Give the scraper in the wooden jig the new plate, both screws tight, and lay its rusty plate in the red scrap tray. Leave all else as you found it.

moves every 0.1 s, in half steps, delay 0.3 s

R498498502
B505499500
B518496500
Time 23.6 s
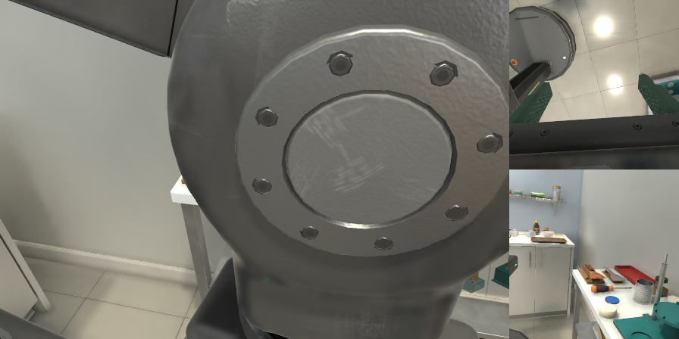C535 R506570270500600500592500461110e429469300

R501500504 B532493500
B540491500
B536492500
B523495500
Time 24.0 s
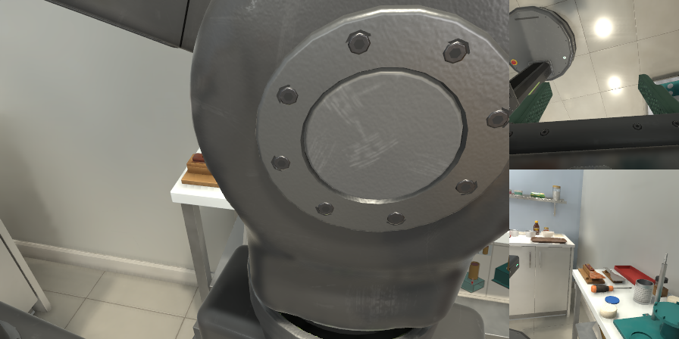C535 R508570274500600500592500461110e431469303

hold
hold
hold
hold
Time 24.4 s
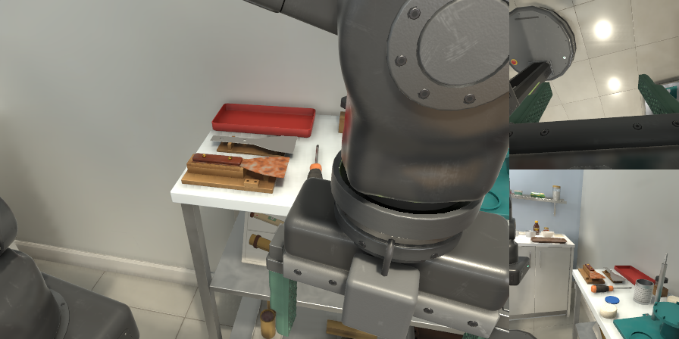C535 R517570286500600500592500461110e439469315

hold
hold
hold
R500504520500498500460
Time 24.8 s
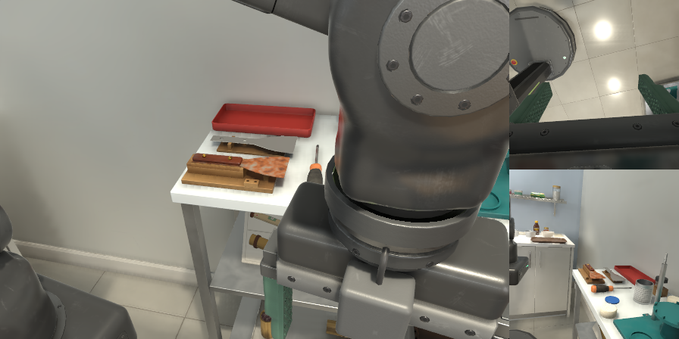C535 R516570285500600500592500461110e439469315

R502510545500498500460
R504518576500496500460
R506524599500494500500
R506528613500494500460
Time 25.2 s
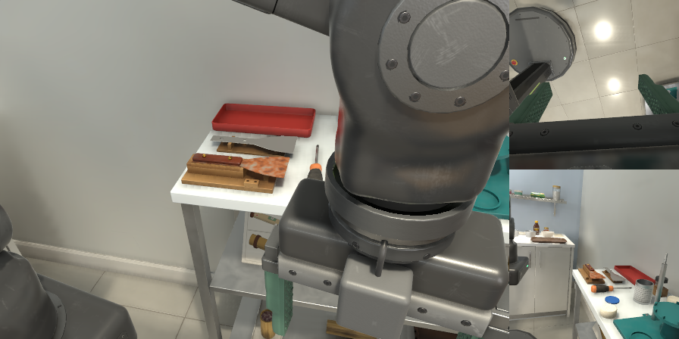C535 R516571287500600500592500461110e439469315

R506530619500494498466
R508530623500492498500
R508530623502492500500
R508530623502494500500
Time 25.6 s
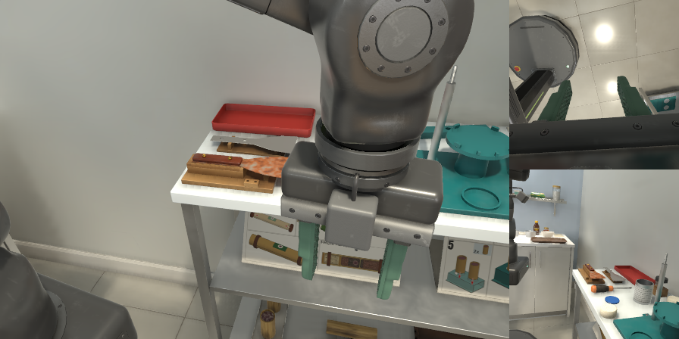C535 R518577309500600499594500465047e440469321

R510532624502494500500
R507530625502492498500
R508530623502492498500
R506530623502494500500
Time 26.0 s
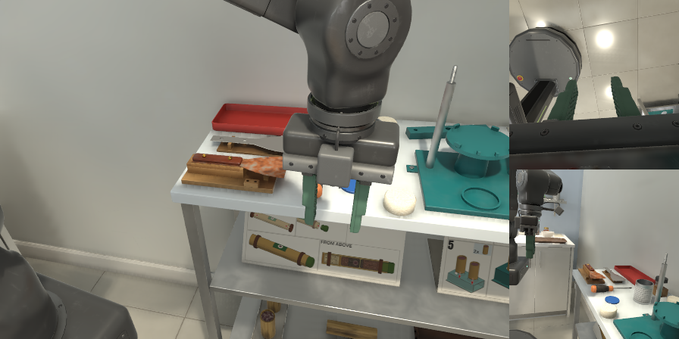C535 R520583336500600499595500470042e444471329

R508532623500494500500
R510530624500492498500
R508530623502492498500
R508530621502494500500
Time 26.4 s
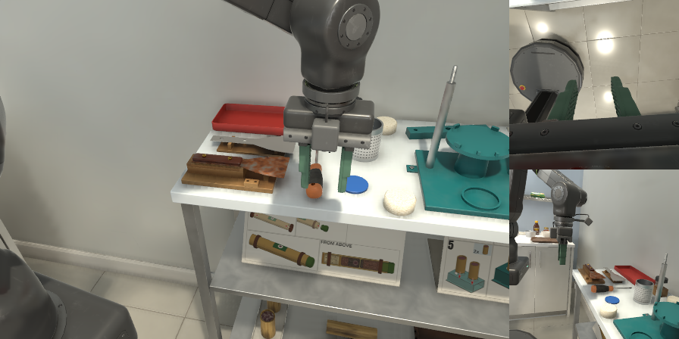C535 R522590362499600499597500475042e450475341

R508532620502494500500
R507540603502494498500
R504546580502494498500
R502546545
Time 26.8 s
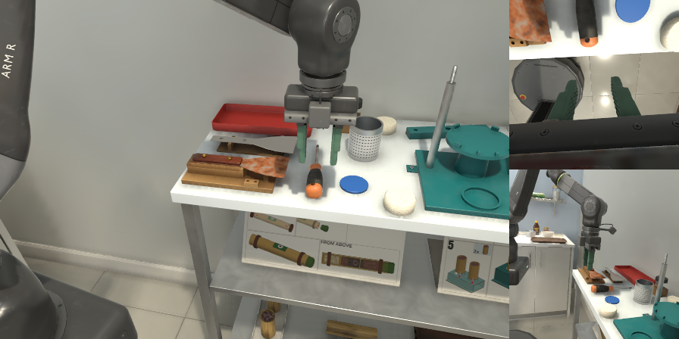C535 R524597389500600499598500480042e456482355

R501540518
R500524502
hold
hold
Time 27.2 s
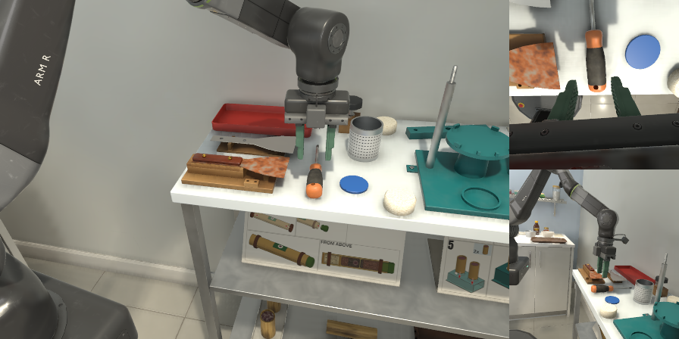C535 R525607404500600500599500483042e461490367

R498498500
hold
hold
R496496499
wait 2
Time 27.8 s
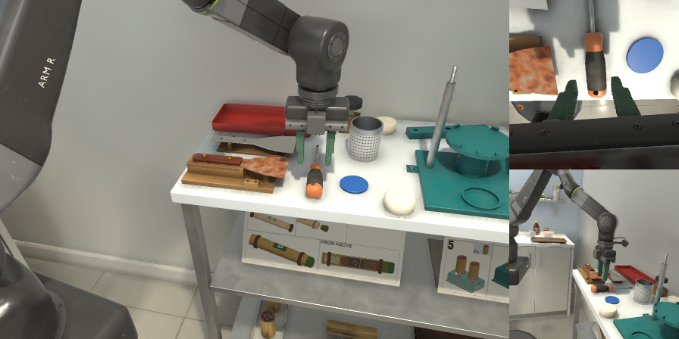C535 R525609404500600500599500483042e462492369

hold
R497512495
R498528491500502500500
R499538492
R499538494500502500500
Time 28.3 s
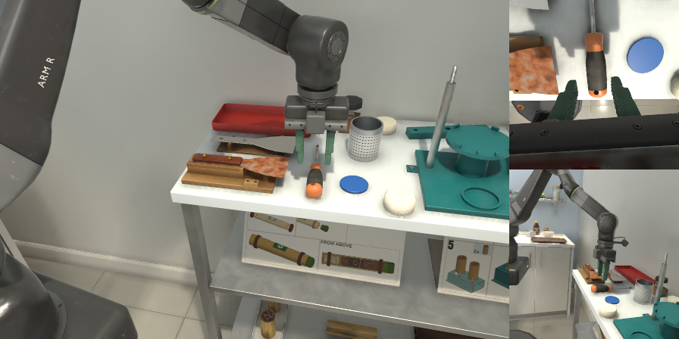C535 R525609404500600500599500483042e462492368

R499536496
R498532498
R496526497
R498520500
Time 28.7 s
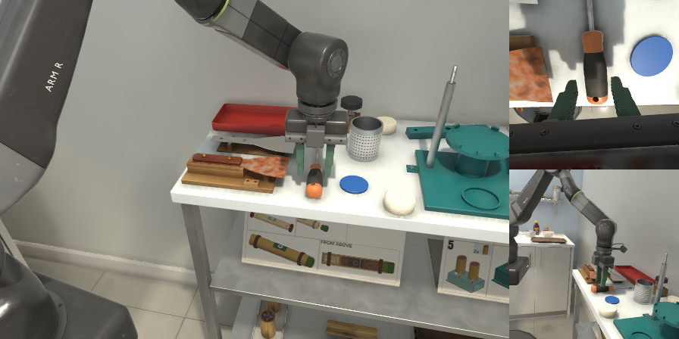C535 R525617403500600500598500482042e465495370

R498512500
R498506500500500500460
R496502497500500500460
R498500498500500500460
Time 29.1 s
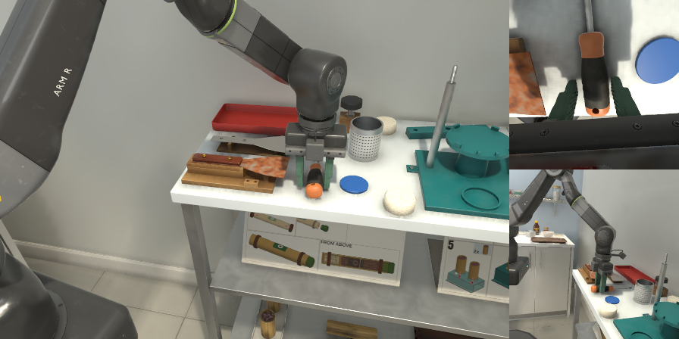C535 R525623403500600500598500482042e467498372

R498498500
R498498500500500500466
hold
hold
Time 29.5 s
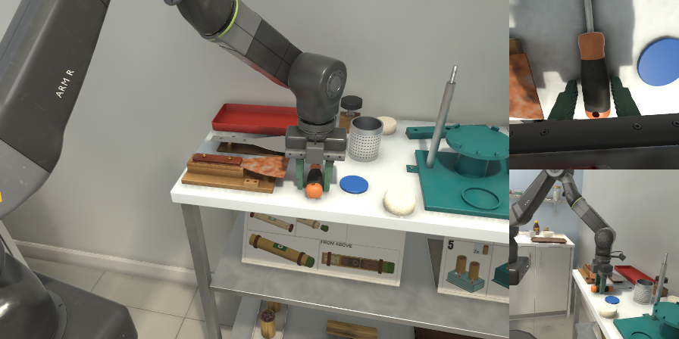C535 R525624402500600500598500482033e468499373

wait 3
R498480500
R496458499
R491430496
R481414492
R456414486500502500500
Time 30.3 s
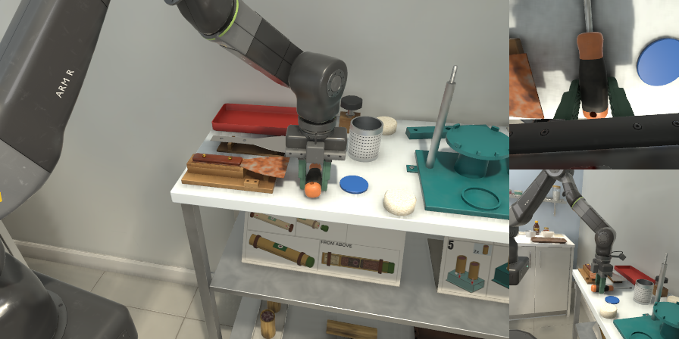C535 R525623403500600500598500482033e467498372

R433426477500504500500
R420448473500504500500
R418470473500504500500
R433484477
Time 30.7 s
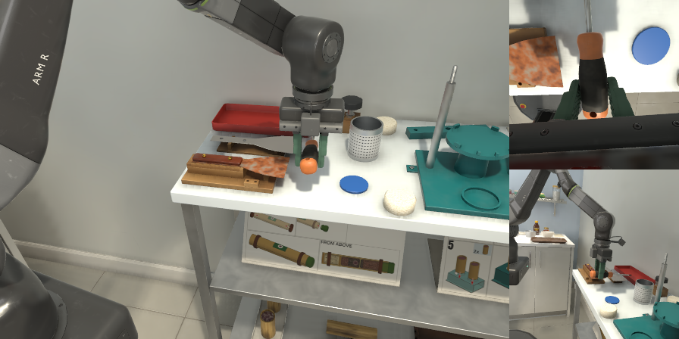C535 R520607401500600500598500481033e459488366

R454490483
R477496492
R492498499
hold
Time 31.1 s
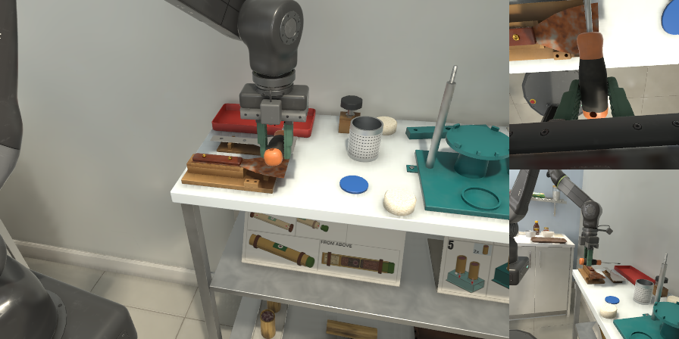C535 R504599396501600500598499479033e446478358

R498498498
hold
hold
R483492493494502501500
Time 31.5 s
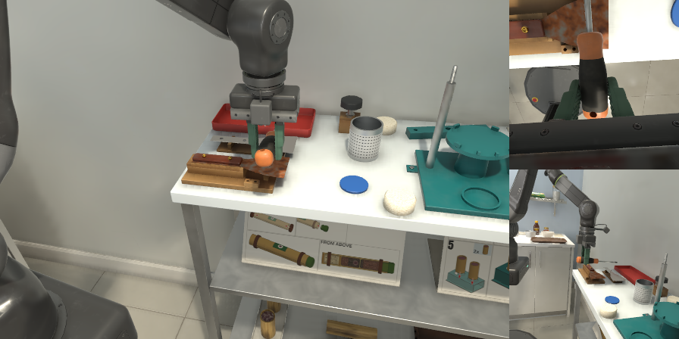C535 R502599395500600500598500479033e444477357

R466484484483502503500
R446472474473500505500
R429464467464500510500
R414458460457502510500
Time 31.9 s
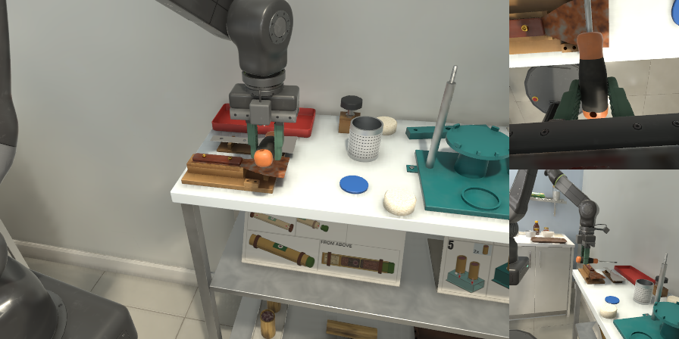C535 R500598394500600498598500478033e443477357

R409456455453502512500
R411454455453502512500
R416458460455502512500
R431476469462502509500
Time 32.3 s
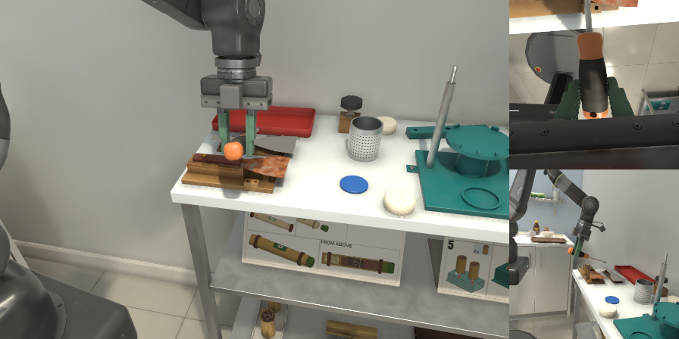C535 R486591387494596473597500478032e436475357

R447498480470502509500
R469526494482502507500
R489544506493500503500
R501538518502500500500
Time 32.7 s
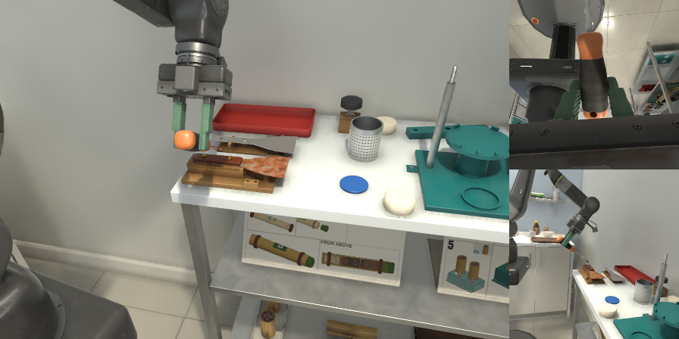C535 R469583379487582444597499477032e430474360

R505518527509500498500
R508494534519500495500
R510478543528500493500
R512472555536500490500
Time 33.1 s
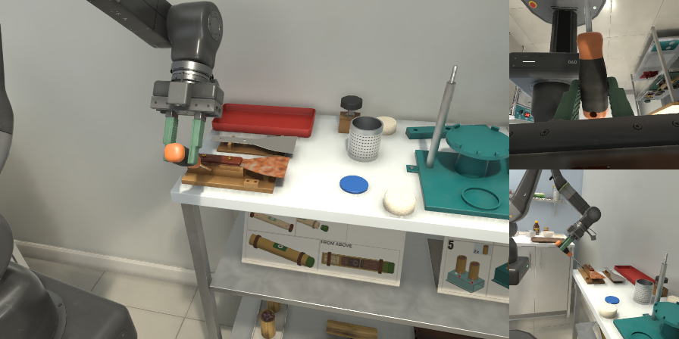C535 R465591380485577438597500476032e433479368

R513474561540498491500
R514474555536498492500
R514476557538500491500
R515480564541500489500
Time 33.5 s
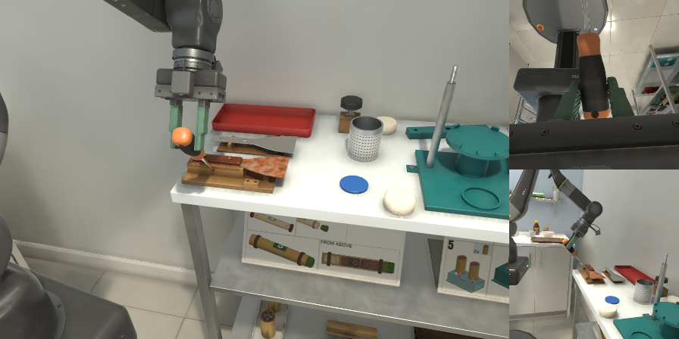C535 R467587389488586451597499476032e430476364

R516482566541500489500
R516488568541500489500
R515492562538500491500
R513494549532500492500
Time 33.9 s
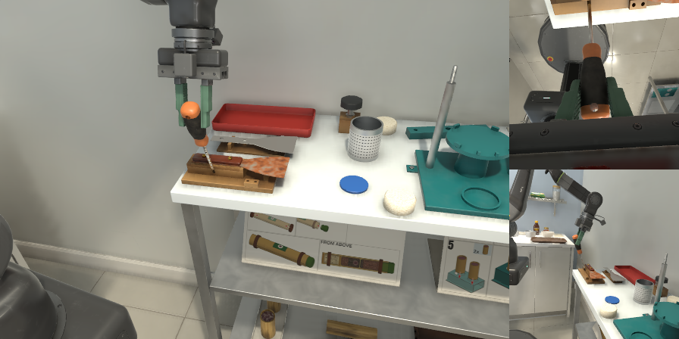C535 R470583400493595471597500476032e428473358

R510494534526500493500
R505486515
R500476498511500496500
R498462491
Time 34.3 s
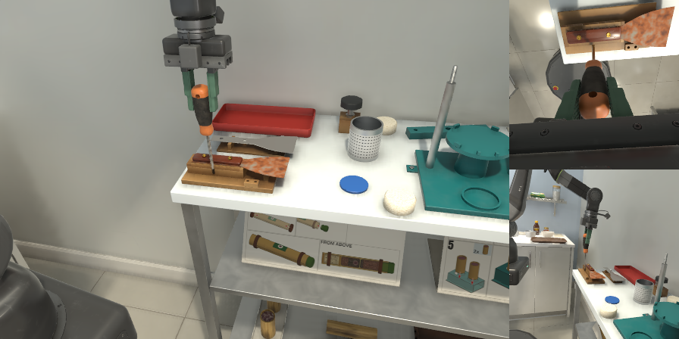C535 R473581412498600492597500476032e427472355

R498452491
R497458493
R497470493
R499484496
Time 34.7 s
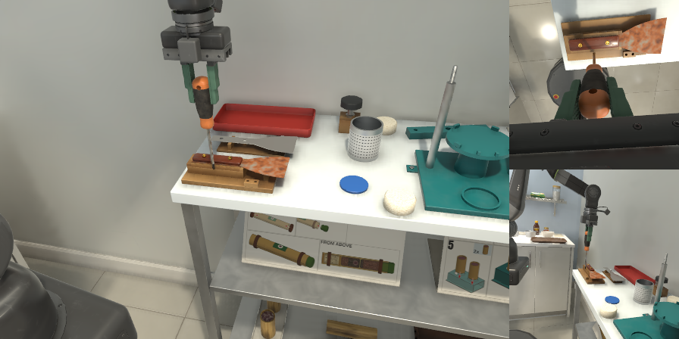C535 R473577413500600499597500476031e425470351

hold
hold
hold
hold
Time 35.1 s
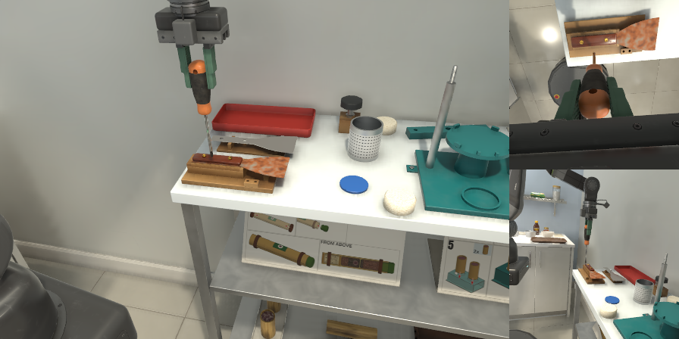C535 R473570412500600500597500476031e423469347

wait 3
R498498500500518500500
R496498501500538500500
R493498505500560500500
R493498507500580500500
R492500509502598500500
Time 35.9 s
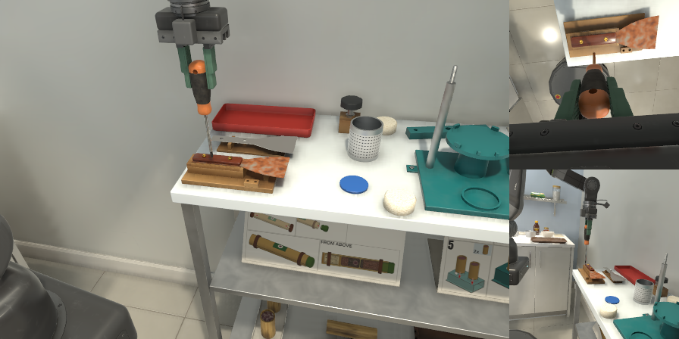C535 R473570412500600500596500471031e423469347

R490500510502608500500
R490500510500610500500
R492500509500612500500
R494502509500612500500
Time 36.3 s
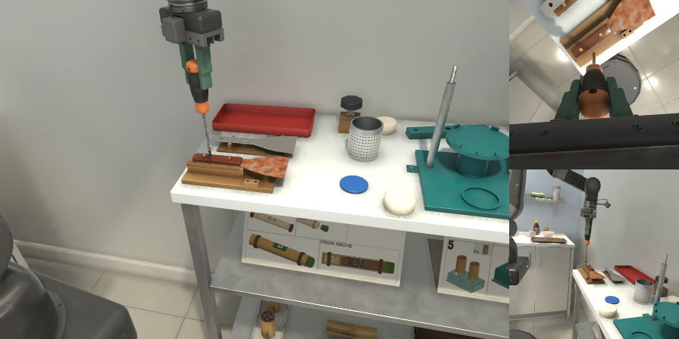C535 R472570414500600500565500424031e422469348

R494502509500612500500
R494502511500614500500
R494500511502614500500
R492500509502612500500
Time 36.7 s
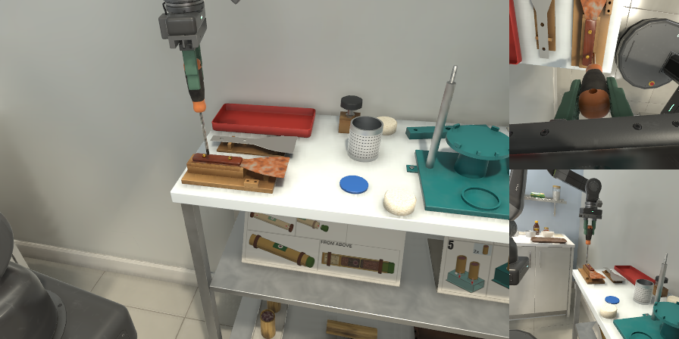C535 R470571416500600500486500401031e422469349

R492502509500610500500
R494502509500602500500
R495500507500590500500
R495500503500566500500
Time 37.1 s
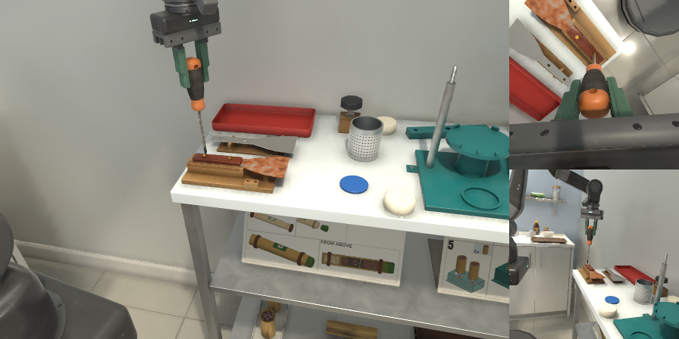C535 R469571419500600500417500445031e422470351

R498500502500544500500
R498498502500524500500
R498498500
hold
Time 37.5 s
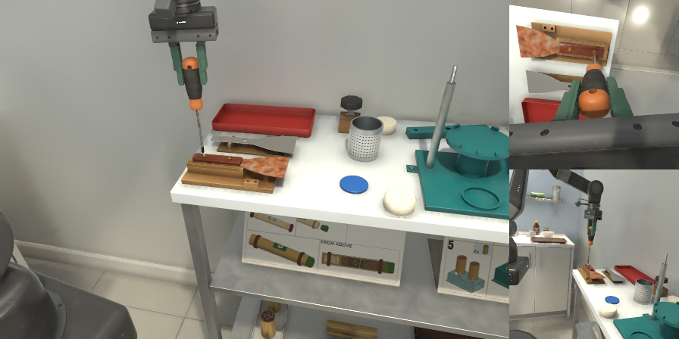C535 R468572420500600500400500507031e423470352

hold
R501504496
R503510496
R502512498
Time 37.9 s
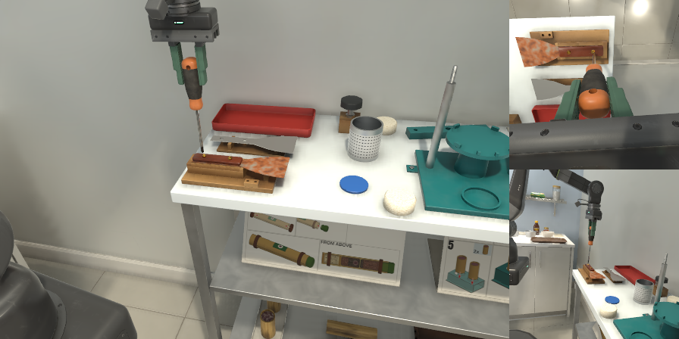C535 R468572421500600500402500518031e423470352

R500510498500492500500
R496506497500454500500
R496504497500412500500
R496504497500392500500
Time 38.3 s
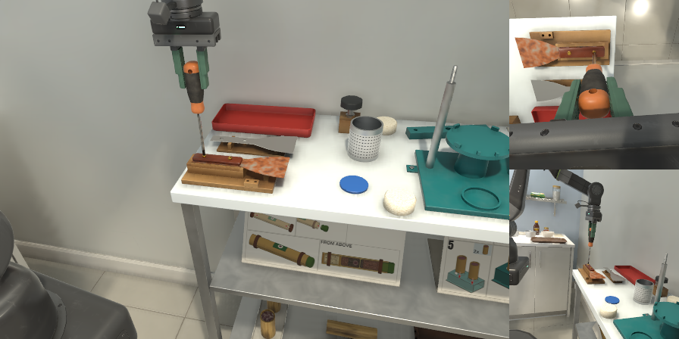C535 R468574421500600500401500517031e423471353

R496504497500388500500
R496504497500388500500
R497504495500388500500
R497504495500386500500
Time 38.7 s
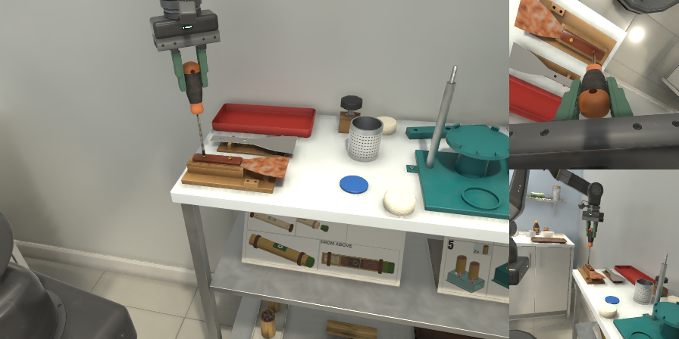C535 R468574421500600500411500455031e423471353

R497504495500386500500
R499504496498388500500
R499504496498388500500
R501504494500388500500
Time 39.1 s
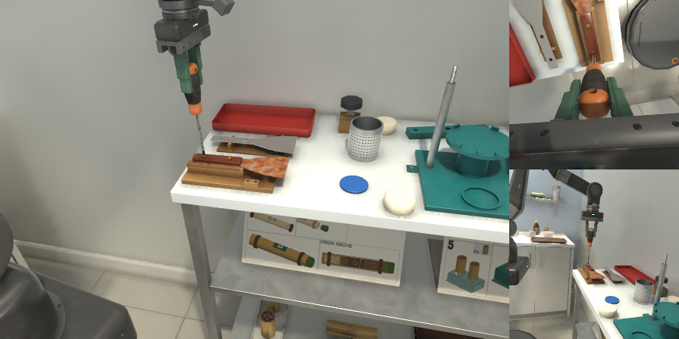C535 R467574420500600500474500403031e423470352

R501504494500388500500
R501504496498388500500
R501504496498388500500
R503504496500386500500
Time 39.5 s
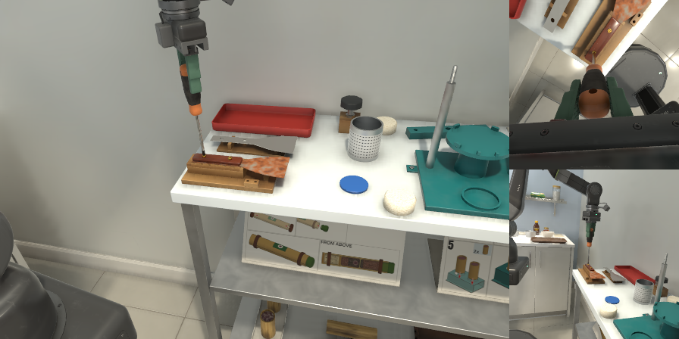C535 R467574419500600501554501416031e422470352

R503504496500386500500
R502504498500388498500
R502504498498388498500
R502504498498388500500
